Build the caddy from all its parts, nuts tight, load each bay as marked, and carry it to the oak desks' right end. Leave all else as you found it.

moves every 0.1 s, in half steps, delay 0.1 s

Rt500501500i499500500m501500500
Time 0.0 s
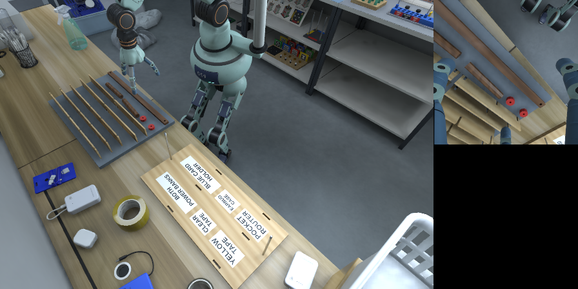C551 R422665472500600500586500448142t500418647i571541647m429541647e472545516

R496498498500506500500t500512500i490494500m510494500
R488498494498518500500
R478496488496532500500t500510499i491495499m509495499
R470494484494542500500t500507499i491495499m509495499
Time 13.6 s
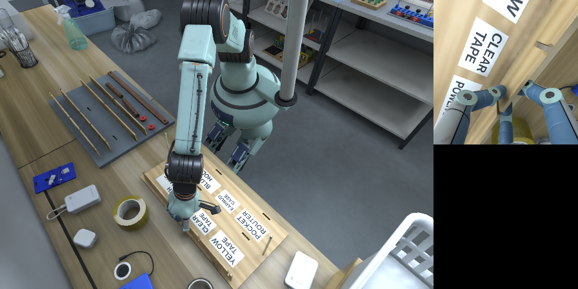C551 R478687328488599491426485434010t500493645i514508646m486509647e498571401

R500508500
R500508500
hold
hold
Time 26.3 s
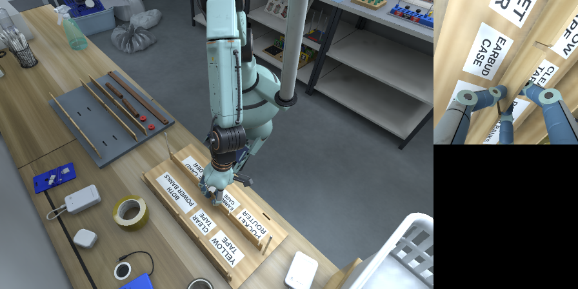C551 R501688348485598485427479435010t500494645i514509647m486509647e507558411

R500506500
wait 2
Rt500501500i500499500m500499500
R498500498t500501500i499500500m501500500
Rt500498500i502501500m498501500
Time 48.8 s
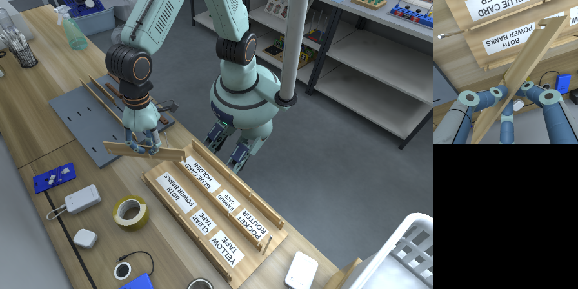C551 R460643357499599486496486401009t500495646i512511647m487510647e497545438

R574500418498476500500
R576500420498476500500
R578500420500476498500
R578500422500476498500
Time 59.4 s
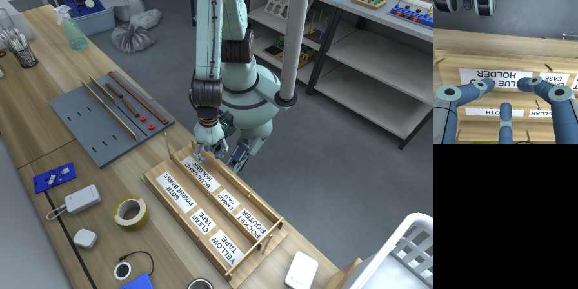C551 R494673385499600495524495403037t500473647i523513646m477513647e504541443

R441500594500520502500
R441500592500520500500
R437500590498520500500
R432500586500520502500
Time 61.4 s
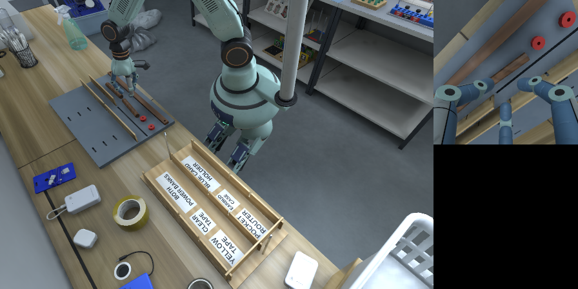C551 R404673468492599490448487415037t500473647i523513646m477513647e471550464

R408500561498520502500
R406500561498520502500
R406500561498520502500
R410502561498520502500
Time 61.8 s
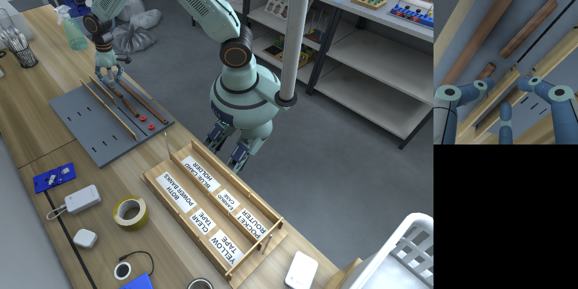C551 R384673481491599489436486424037t500473647i523513646m477513647e459559471

R420506554498518502500
R434512544500514502500
R458524528500510502500
R480532512
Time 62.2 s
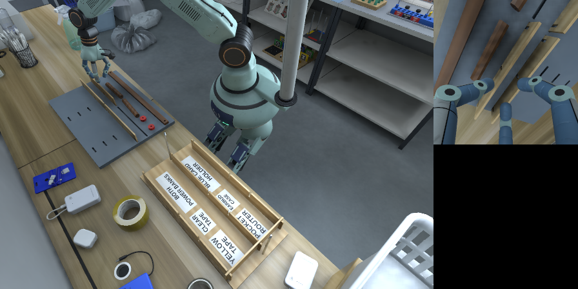C551 R370675490489599490429485431037t500473647i523513646m477513647e449569477

R494522502
R500508500
hold
R500500500
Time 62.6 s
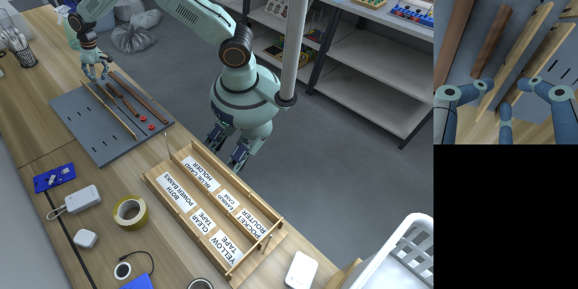C551 R369679491489599489428485432037t500473647i523513646m477513647e448571477

R500502500
R500514500
R500526500
R498534500500500498500
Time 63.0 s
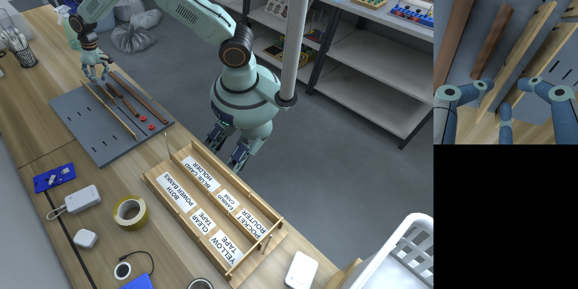C551 R369681491489599489428485432037t500473647i523513646m477513647e447572477

R498536500
R502532502
R506526504
R504514504
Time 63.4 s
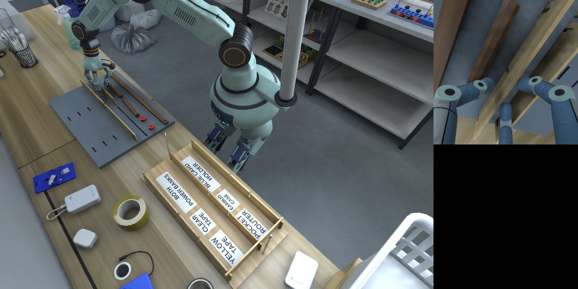C551 R369688491490599490428485432037t500473647i523513646m477513647e445576478

hold
hold
hold
Rt500515500i490494500m510494500
hold
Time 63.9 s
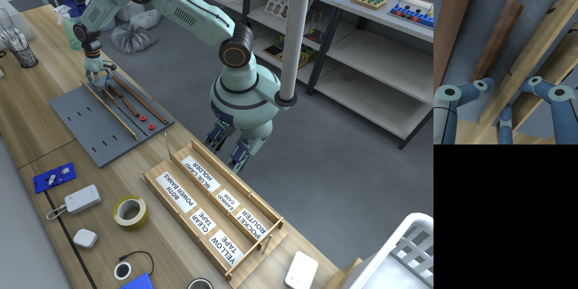C551 R369689491489599490428485432033t500476647i522513647m478513647e445576478

Rt500516499
Rt500512498
Rt500508498i497498500m503498499
Rt500510496i496497499m504497498
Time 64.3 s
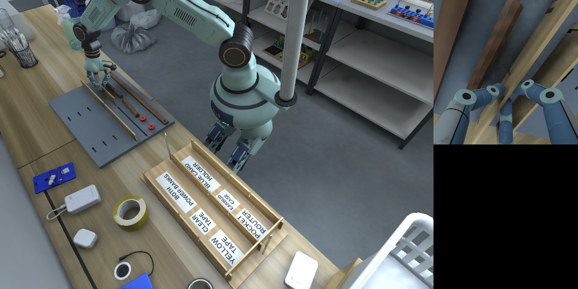C551 R369689491489599490428485432012t500492647i514509647m486509647e445576478

Rt500512494i495495499m504495498
Rt500515492i495494498m505494497
Rt500516490i496492496m505492496
Rt500516489i497490495m504490496
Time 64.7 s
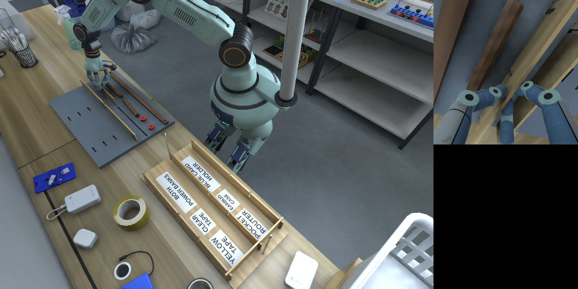C551 R369689491489599490428485432010t500494646i512510648m487510647e445576478

hold
hold
R500482500
R500464498
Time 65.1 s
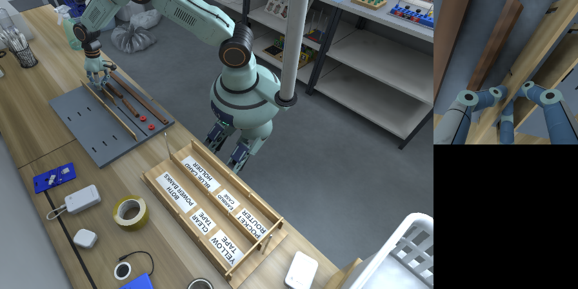C551 R369686491489599490428485432009t500495645i513510646m487510647e445575478

R504452494
R512448486500496500500
R528446470500488500500
R544448452500482500500
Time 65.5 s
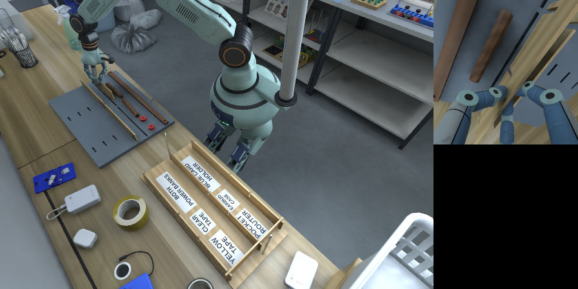C551 R373675487489599489432485428009t500495645i513510646m487510647e451568475

R552444438500478500500
R558440432500474498500
R560440432500474498500
R560440430500474498500
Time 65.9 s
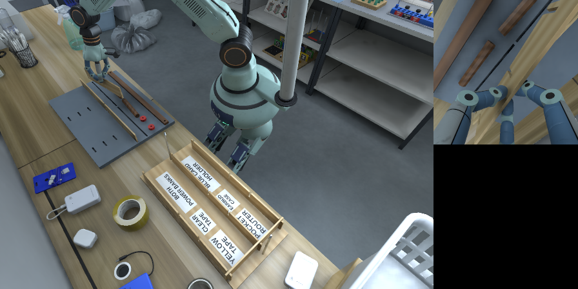C551 R384664474491599488444485418009t500495645i513510646m487510647e463556468

R560440430500474498500
R560440428500474498500
R562442428498476498500
R564446426498476498500
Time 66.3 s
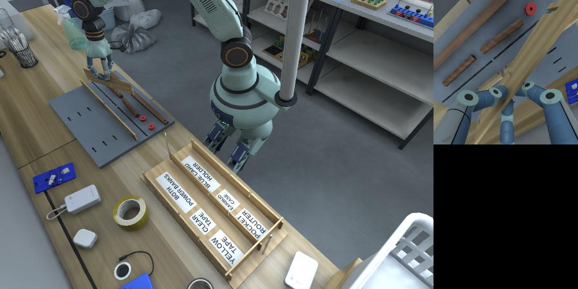C551 R397651459494599487460485409009t500495645i513510646m487510647e478546462

R566454424500476498500
R566462422500478498500
R568470420498480498500
R570478418498480498500
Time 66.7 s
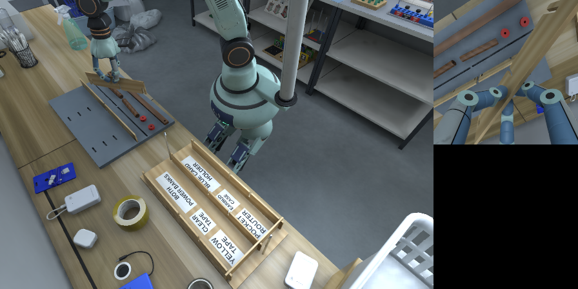C551 R412643442497599486476486404009t500495645i513510646m487510647e492541458

R572486416500482500500
R572494416500484500500
R572498418498484498500
R570500418498484498500
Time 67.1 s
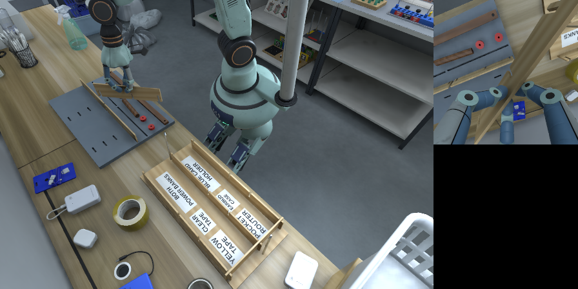C551 R428641424498599486488486402009t500495645i513510646m487510647e502538458

R570500416498484498500
R570500416498484498500
R572500416498484498500
R570500416498484498500
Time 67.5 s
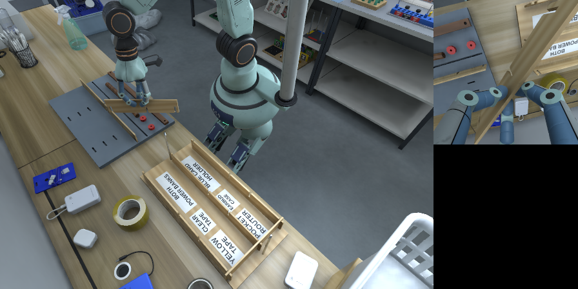C551 R443641406500599486500486401009t500495645i513510646m487510647e506537458

R570500416498484500500
R570500416500484500500
R572502416500484498500
R572506414498482498500
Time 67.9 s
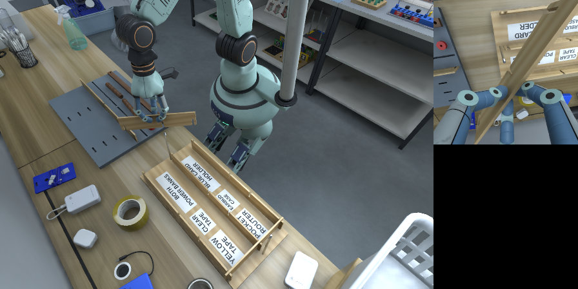C551 R459641388502599486512486402009t500495645i513510646m487510647e506537456

R572510416498482498500
R570516418498480498500
R570524418498478498500
R568530416498478498500
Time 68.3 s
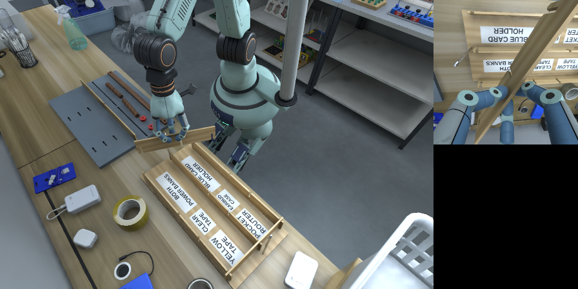C551 R475644370504599487527486405009t500495645i513510646m487510647e503540448

R566536420498478498500
R566544422500476498500
R564550424500474500500
R562556424498474500500
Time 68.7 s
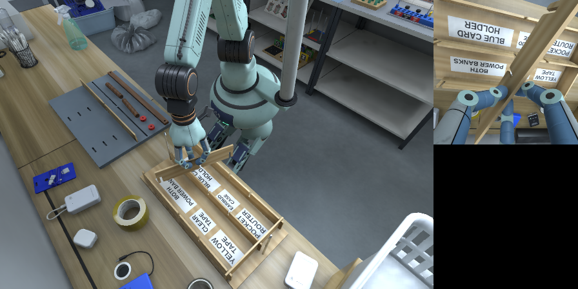C551 R489653353507599488543486411009t500495645i513510646m487510647e502545433

R562558428498474498500
R560556432498474498500
R554552436498476500500
R546546444498480500500
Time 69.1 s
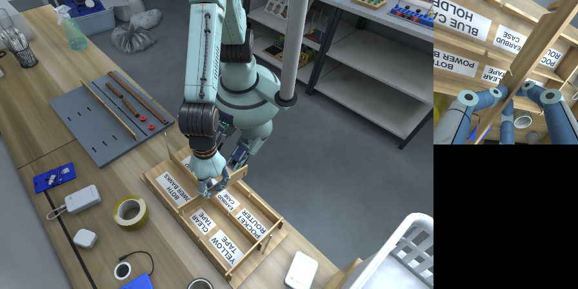C551 R503666337509599490561486422009t500495645i513510646m487510647e504554417

R536536458498484500500
R524526470500488498500
R512512484
R504504496498498500500
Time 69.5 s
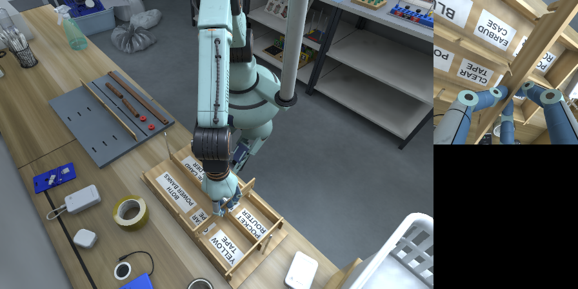C551 R508671331511599491566486426009t500495645i513510646m487510647e505560410

hold
hold
R498506500498502502500
R498510500
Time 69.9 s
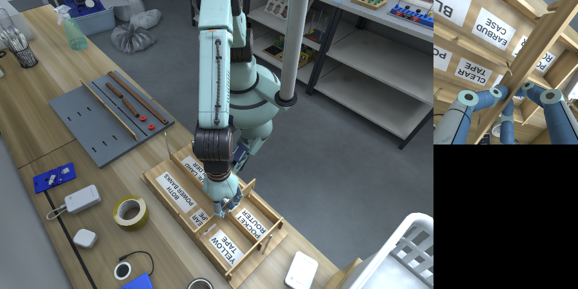C551 R508672331510599489566485426009t500495645i513510646m487510647e506559410

R500512500498500502500
R500514500
R500514500
R500514500
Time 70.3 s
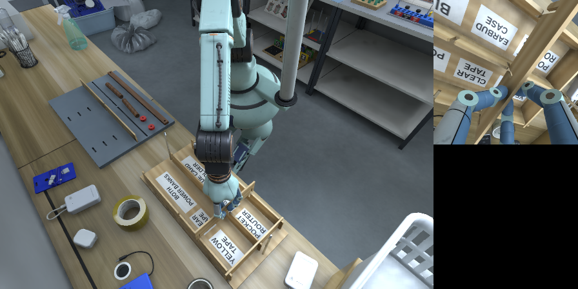C551 R508674331509599488566485427009t500495645i513510646m487510647e506560409

R500516500
R500516500
R500516500t500501500i501496500m499496500
R500516500i502494501m499494500
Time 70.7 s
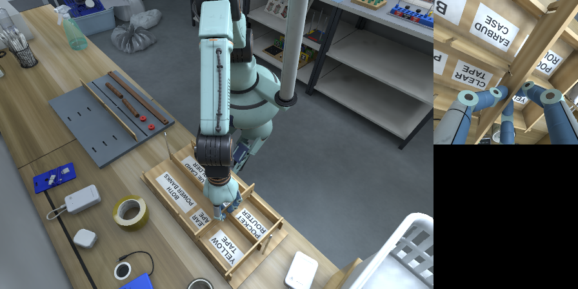C551 R508678331509599488566485427010t500494645i513510647m487510647e505562408

R500514502t500503499i502491500m499492499
R500512500t500506497i502489499m499490498
R500510500t500508496i501489498m500489497
R500508500t500510495i501489497m500488497
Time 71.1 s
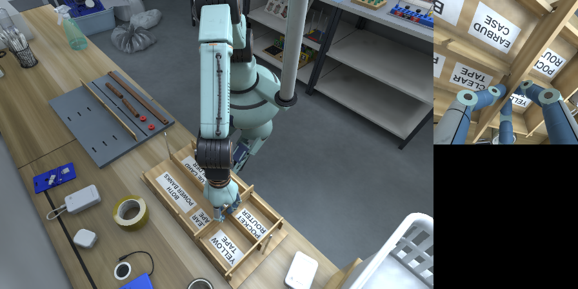C551 R508680331509599488566485427011t500492646i514508647m486508647e505563407

R500510502
R500512500
hold
Rt500505498i499500500m501500500
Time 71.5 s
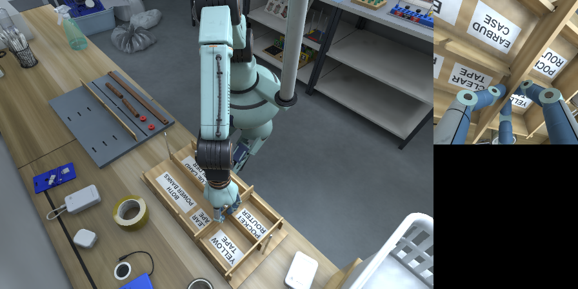C551 R508681331509599488566485427010t500492646i514508647m486508647e505563406

Rt500508496
Rt500511493m502500499
Rt500509495
Rt500502499i500498499m500498499
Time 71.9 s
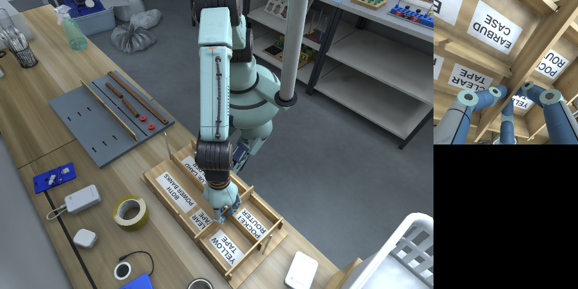C551 R508682331509599488566485427011t500494645i513511647m487511647e505564406

Rt500496502i501499500m499498500
Rt500494501i503500500m497500500
Rt500493501i505501500m495501500
Rt500479500i516506499m484507499
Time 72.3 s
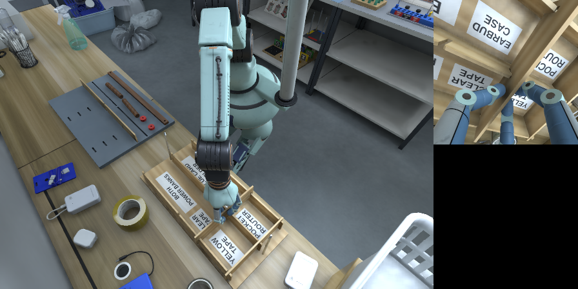C551 R508681331509599488566485427017t500489646i515511647m484511647e505564406

Rt500471500i523511499m477511499
Rt500473500
Ri511506500m489506500
hold
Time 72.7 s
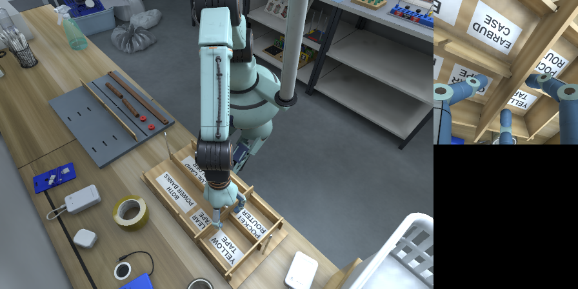C551 R508681331509599488566485427069t500458647i536521646m463522646e505563406

Rm499500500
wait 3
R502498498
R502494498
R502488500
R500476500
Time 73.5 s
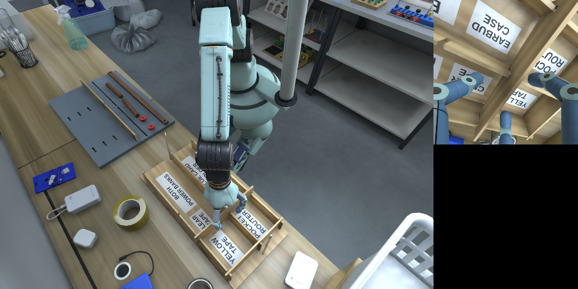C551 R508680331509599488566485427070t500457647i537522647m462521646e505563407

R500466502
R502468508502500502500
R506476514506500504500
R510488522508500506500
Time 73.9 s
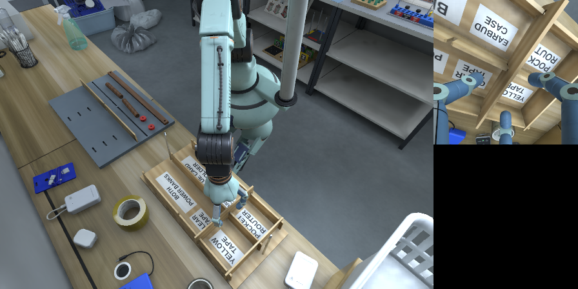C551 R509674332508599489567487427070t500457647i537522647m462521646e506560410

R512494524508500506500
R512498526510500506500
R510502526510500508500
R510506526508500508500
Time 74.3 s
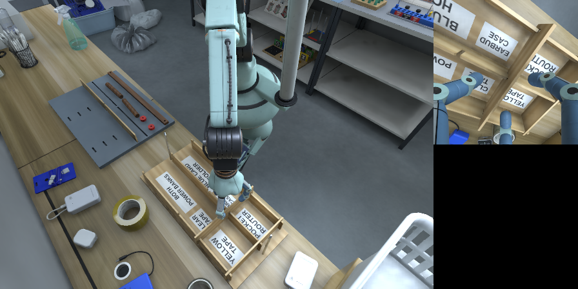C551 R511673338503600496567495426070t500457647i537522647m462521646e508558411

R510508524508500506500
R506506514
hold
hold
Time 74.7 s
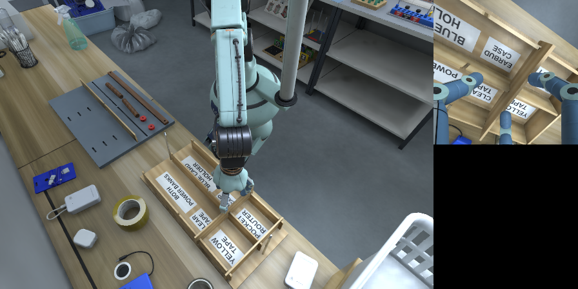C551 R512674342500600500567500426070t500457647i537522647m462521646e510558411

hold
R500502500
R500508500
R500510500
R502512500
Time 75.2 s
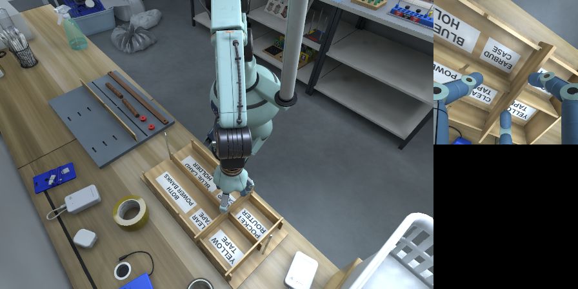C551 R512675342500600500567500426070t500457647i536522646m462521646e509558410

R502512500
R500514500i503500501
R500516500
R500512500
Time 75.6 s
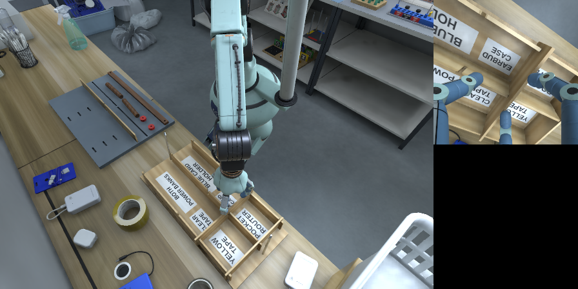C551 R513678342500600500567500426070t500457647i537521647m462521646e509560409

R500510500i500501500
R500510500
R500510498
R500512500
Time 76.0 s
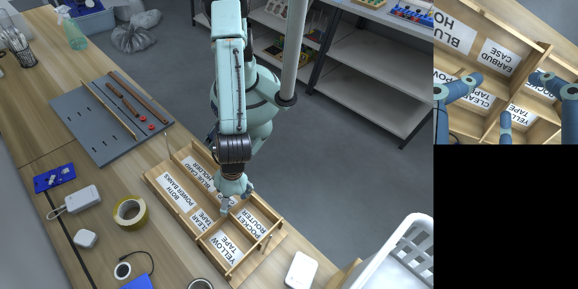C551 R513680342500600500567500426071t500457647i537522647m462521646e509561408

R500512500
R500510500i500499500
R500508500
hold
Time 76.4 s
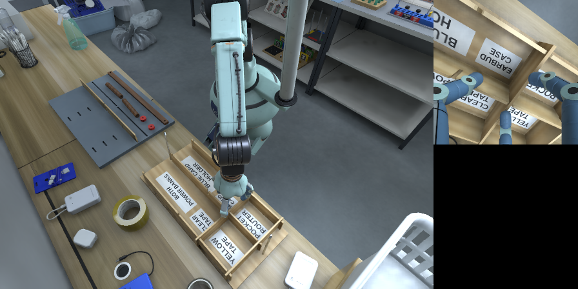C551 R513682342500600500567500426070t500457647i537521646m462521646e509561407

R500506500502500500500
hold
Rm501501501
R500498500t500512500i490494500m510495501
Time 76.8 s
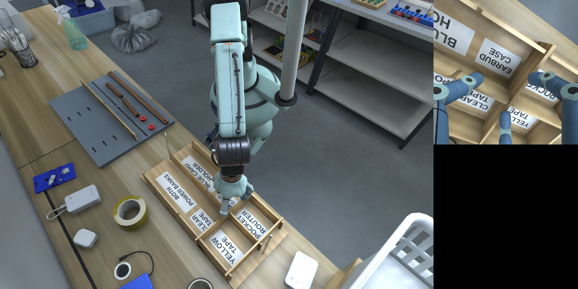C551 R513682341501600500567500426070t500457647i538521646m462521646e509561407

R498480500
R484466494500506500500t500513500i489494500m511494500
R460464486498516500500t500504499i495498499m505497499
R432472482498524500500t500515495i482490493m518490493
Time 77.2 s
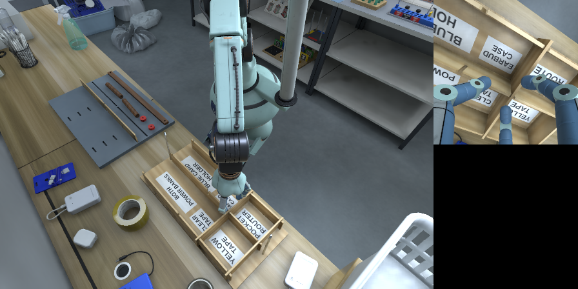C551 R509676340500600500563500422045t500470647i527515647m473516647e508560409

R410480481496532500500t500504499i495498499m505497499
R400488497496536502500t500514495i483490493m517490492
R398496523496534502500t500497502i503502502m497502502
R402498543496530500500t500495502i506503503m494503503
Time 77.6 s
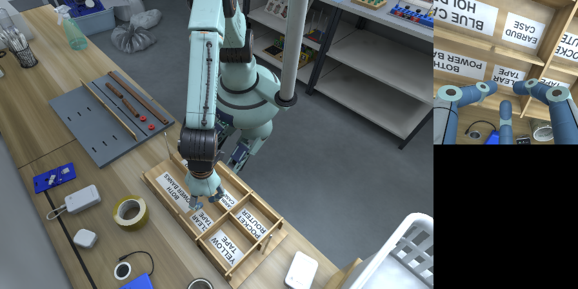C551 R485673341500600497539497408021t500479644i515509643m485509643e500560412

R406498555498528500500
R406500557498526502500
R406500559498526502500
R408500559498528502500
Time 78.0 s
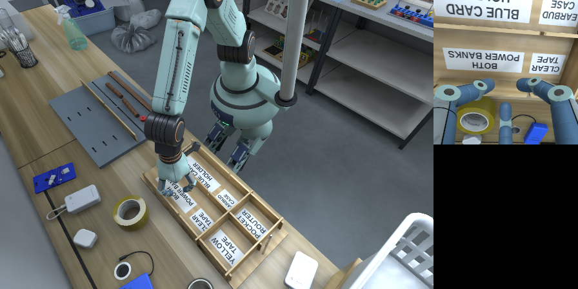C551 R468673352499600495523495403036t500474646i523513646m477513646e493556419

R410500561498528500500
R414500564498526500500
R414500566498526502500
R416500570498528502500
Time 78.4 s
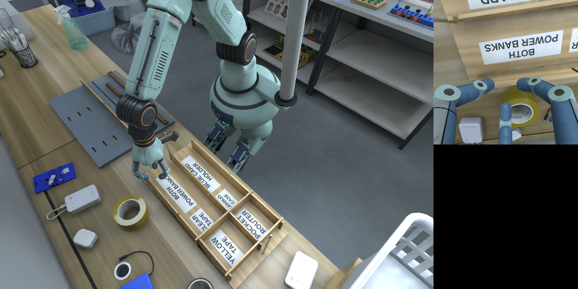C551 R448673365498600493503493400037t500474646i523513646m477513646e486555426

R418500570498528502500
R420500574498526502500
R424500576498526500500
R426500580498526500500
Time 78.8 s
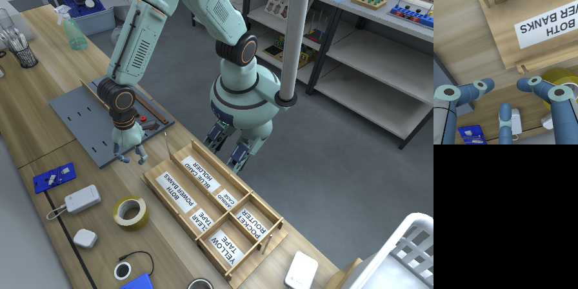C551 R431673381496600492482491402037t500474646i523513646m477513646e481554433

R428500582498526502500
R432500582498526502500
R432500584498526502500
R437502588498528500500
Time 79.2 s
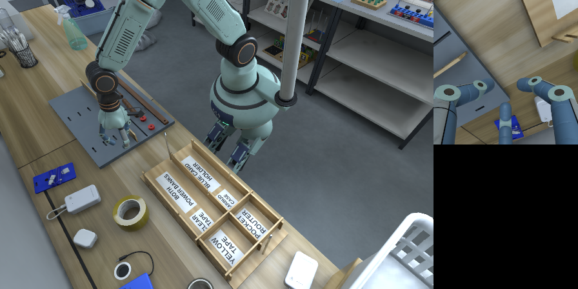C551 R415673399494599490464489408037t500474646i523513646m477513646e476553440

R443504592498528500500
R453508596498530502500
R461512600498532502500
R475516594498532502500
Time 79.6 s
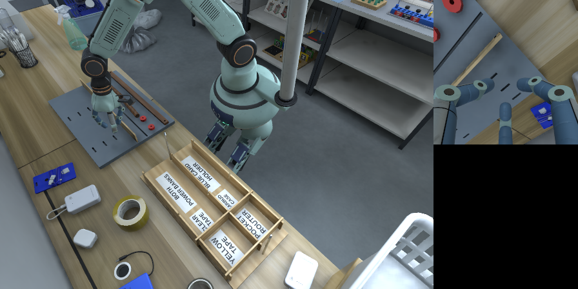C551 R404675423491599490441486420037t500474646i523513646m477513646e471554447

R484518586498530500500
R494516570498524500500
R498514554500518500500
R500508534500512500500
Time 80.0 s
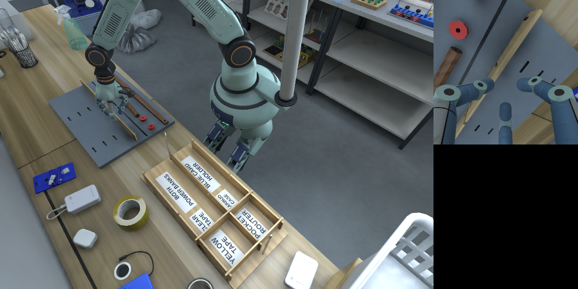C551 R402678436490599490430485430037t500474646i523513646m477513646e469553452

R500504514
hold
hold
hold
R500512500
